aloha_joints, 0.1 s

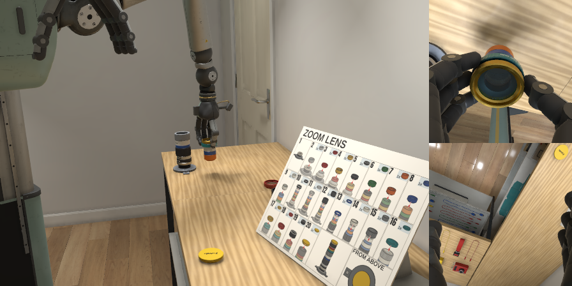R joints 135 -2 -116 81 -71 48 81, 515 45 1348, 0 0 -100, 0 100 0, 126, tips 0 -75 145, 23 74 147, 0 74 147, -23 74 147. L joints -22 115 -88 101 21 13 -101, 28 684 986, -1 -1 -100, 96 -29 -1, 49, tips 0 31 144, 23 -28 146, 0 -36 147, -23 -28 146. Torso joints 920. Base. Camera 1231 -270 1363, -75 61 -24, 64 77 -5
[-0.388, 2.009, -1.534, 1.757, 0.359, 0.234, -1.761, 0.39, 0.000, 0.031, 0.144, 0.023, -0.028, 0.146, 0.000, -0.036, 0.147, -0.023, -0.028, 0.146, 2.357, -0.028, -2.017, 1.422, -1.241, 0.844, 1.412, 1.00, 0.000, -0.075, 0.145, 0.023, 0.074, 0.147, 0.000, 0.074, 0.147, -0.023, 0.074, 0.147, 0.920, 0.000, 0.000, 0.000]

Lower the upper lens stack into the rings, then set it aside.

[-0.379, 2.132, -1.601, 1.824, 0.419, 0.297, -1.754, 0.27, 0.000, 0.006, 0.136, 0.023, -0.017, 0.143, 0.000, -0.013, 0.142, -0.023, -0.016, 0.143, 2.356, -0.028, -2.016, 1.422, -1.241, 0.843, 1.413, 1.00, 0.000, -0.075, 0.145, 0.023, 0.074, 0.147, 0.000, 0.074, 0.147, -0.023, 0.074, 0.147, 0.920, 0.000, 0.000, 0.000]
